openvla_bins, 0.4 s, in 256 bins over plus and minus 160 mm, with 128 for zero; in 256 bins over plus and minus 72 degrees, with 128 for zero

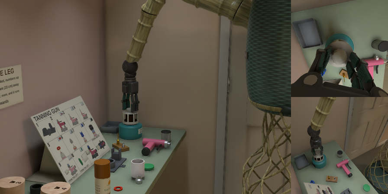R -85 58 2095, 0 98 21, 74 14 -66, 54. Camera 658, 0 -98 -21

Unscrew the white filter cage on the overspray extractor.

128 129 128 128 209 145 123
